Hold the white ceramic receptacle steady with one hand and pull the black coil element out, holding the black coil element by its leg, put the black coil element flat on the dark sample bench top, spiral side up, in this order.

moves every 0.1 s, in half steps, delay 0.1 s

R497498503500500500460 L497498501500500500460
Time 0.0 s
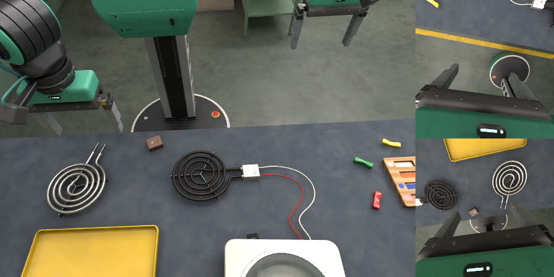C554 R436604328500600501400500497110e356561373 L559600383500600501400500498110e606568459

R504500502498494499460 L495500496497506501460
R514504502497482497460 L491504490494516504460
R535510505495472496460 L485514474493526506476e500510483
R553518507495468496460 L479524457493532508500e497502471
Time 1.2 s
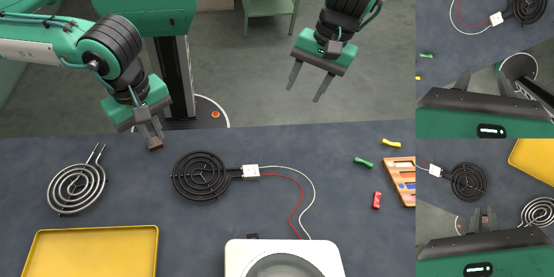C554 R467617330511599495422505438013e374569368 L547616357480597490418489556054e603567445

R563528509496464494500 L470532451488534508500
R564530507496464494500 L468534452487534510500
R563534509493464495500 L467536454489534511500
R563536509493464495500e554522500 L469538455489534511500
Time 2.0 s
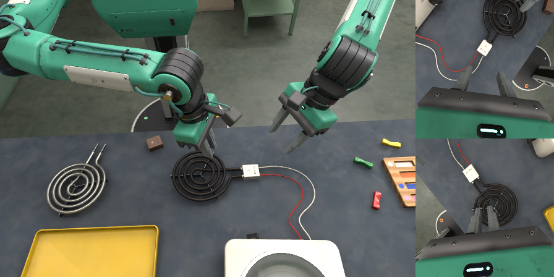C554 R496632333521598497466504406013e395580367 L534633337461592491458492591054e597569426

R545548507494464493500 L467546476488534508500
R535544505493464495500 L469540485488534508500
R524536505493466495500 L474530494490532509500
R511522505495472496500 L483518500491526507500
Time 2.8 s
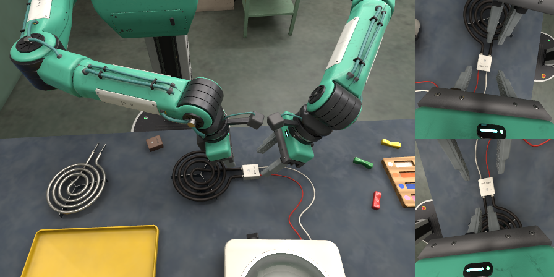C554 R506645334528596501505500400013e405591369 L526646332450587498495500600054e592577415

hold
R499504502 L496504500
R504514502 L489514500500502500500
R506524502 L483524500e490508483
R507530503 L481528499500502500500e488504482
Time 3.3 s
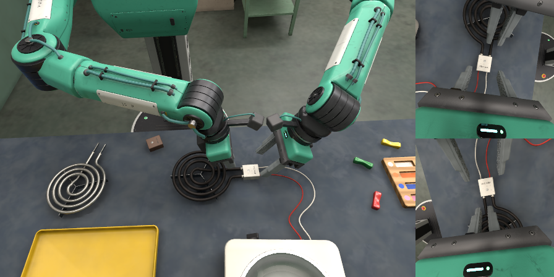C554 R507647334528596501505500400013e405592369 L525647332450587498496500600054e591577415

R507528503 L481528499
R507526503 L483526500
R506522502 L486520503
R503518503 L488516504
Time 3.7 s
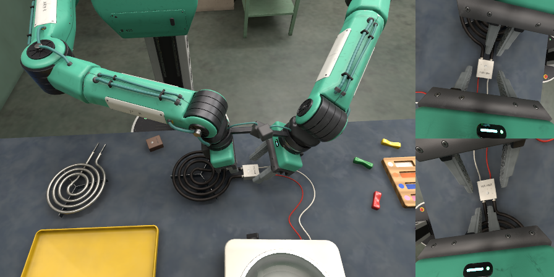C554 R509654334528596501505500400013e407596370 L522654331450587499497500600054e589579411

R499508502 L490508503
R499502502 L495502502
hold
L499498502
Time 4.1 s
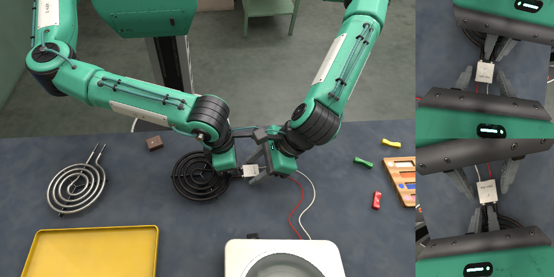C554 R509656334528596501505500400013e408598370 L520656331450587499497500600054e589580411

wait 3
R497496503 L497496503
R496496505
L498496504
hold
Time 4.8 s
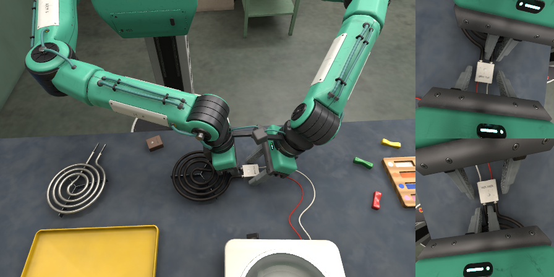C554 R509656334528596501505500400014e408598370 L520656331450587499496500600054e589580411

hold
R497498501500500500487 L497496501498500499460
L497498501498500499460
L497498503500500500460
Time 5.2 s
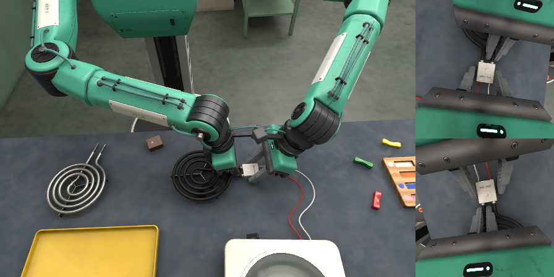C554 R509656334528596501505500400008e408598370 L520656331450587498497500600035e589580411

L499498502
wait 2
R494498504
R488498504e494494498
R480498502
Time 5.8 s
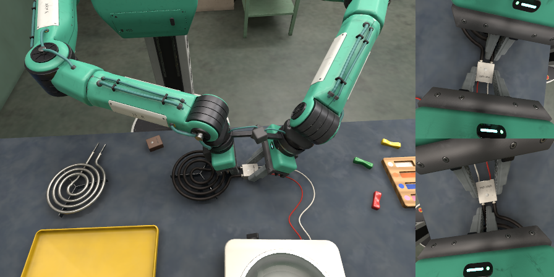C554 R509656334528596501505500400007e408598370 L520656332450586498497500600035e589580411

R471498501
R466498499
R460498499
R457498500
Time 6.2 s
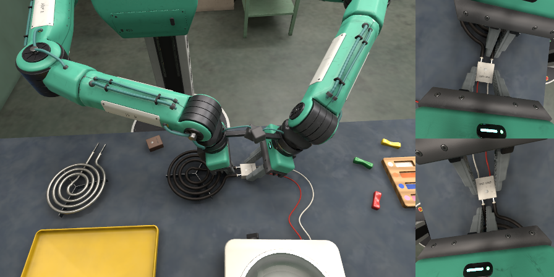C554 R505656334529596501505500400007e404597369 L518656332449586499497500600035e589580411

R459498501
R468494500
R473486498
R477478499
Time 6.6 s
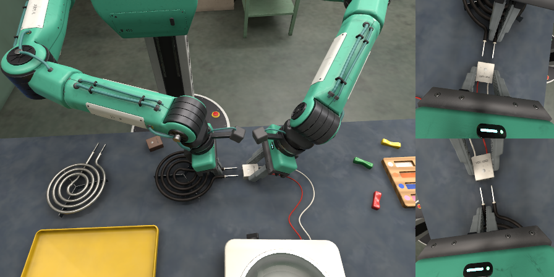C554 R498656334528596501505500400007e396597368 L520656331450587498496500600035e589580411

R480470496
R486470492
R491480496499500502500
hold
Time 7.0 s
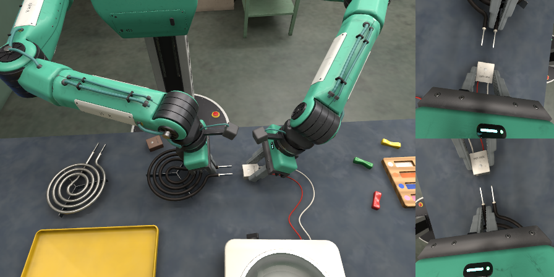C554 R494651332528596502505500400007e393595367 L520656331450587498496500600035e589580411

hold
R497496501499500502500
R493498497
R489502491
R484508487
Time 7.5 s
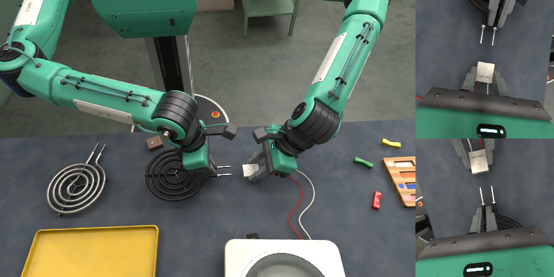C554 R494651331527596501505500400007e393594367 L520656331450587498496500600035e589580411

R483512489
R486514492
R490516494e504508502
R494512498e508506501
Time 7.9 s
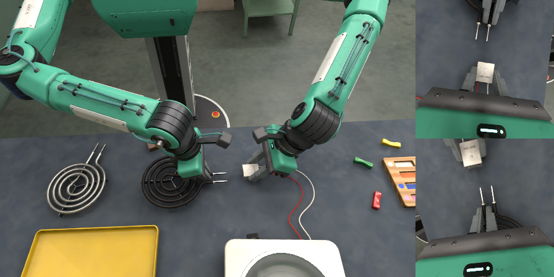C554 R491654329528596501505500400007e391596367 L520656331450587498496500600035e589580411

R497508501e508504501
Re508504501
hold
hold
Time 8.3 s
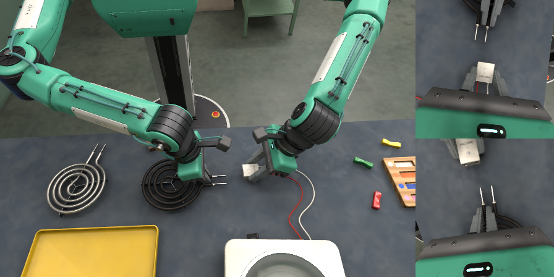C554 R491656328527596501505500400007e391597367 L520656331450587498496500600035e589579411

R497500503500500500510 L497498501500500500536
R498500504500500500505
hold
hold
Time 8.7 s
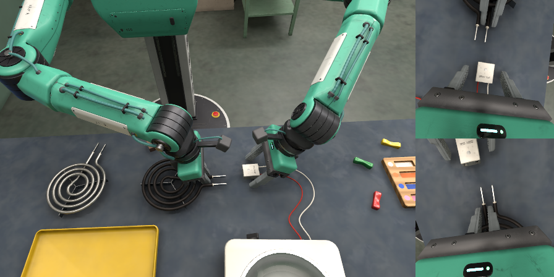C554 R491656328527596501505500400012e391597367 L520656331450587498496500600071e589580411

R497498501
R496492500 L501492503
R495482502 L506482502
R490462503 L514466503
R486444503e488470497 L522448505
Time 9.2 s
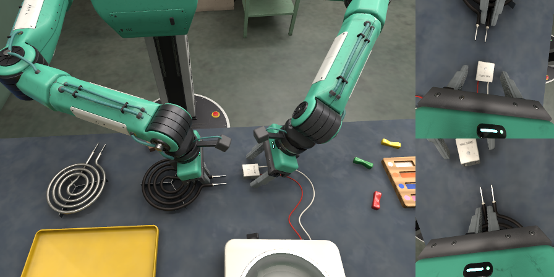C554 R490655328527596501505500400012e391597367 L521655331450587498496500600071e589579411

R480422502e483458495 L531428504e510478517
R476406501e482454497 L538414502e511472522
R476398501e484450498 L538404502e509472521
R478400502e489452500 L535406504e506474517
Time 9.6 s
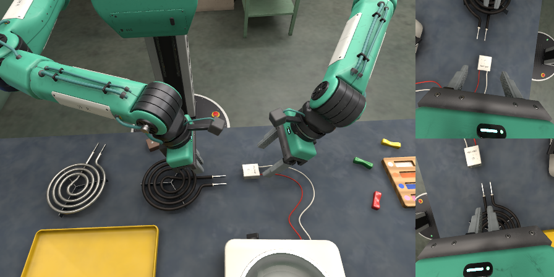C554 R487639328527596501505500400012e387588366 L527640332450586498496500600071e592574416

R482418501e490462503 L526422504
R490442503e497474503 L514446503
R495470502 L506472502
R497490501
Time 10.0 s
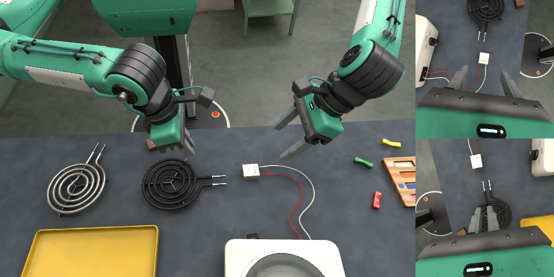C554 R483622328527596501505500400012e384579366 L533624332450586498496500600071e594569420

hold
hold
hold
hold
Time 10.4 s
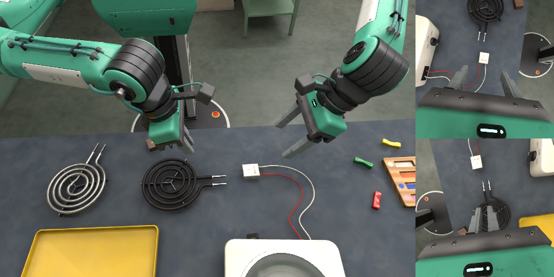C554 R483621328527596501505500400012e384578366 L534623332450586498496500600071e594569420

hold
hold
hold
hold
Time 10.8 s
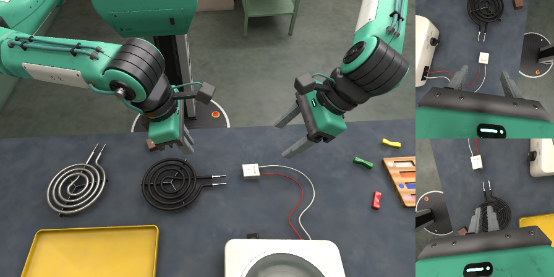C554 R483621328527596501505500400012e384578366 L534623332450586498496500600071e594569420

L497496501
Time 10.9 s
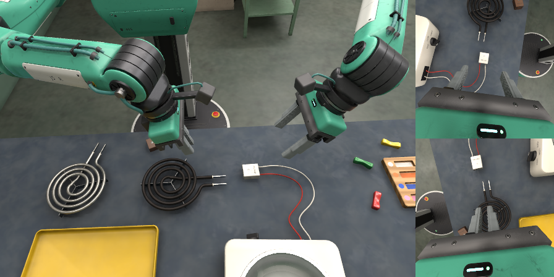C554 R483621328527596501505500400012e384578366 L534623332450586498496500600071e594569420

done
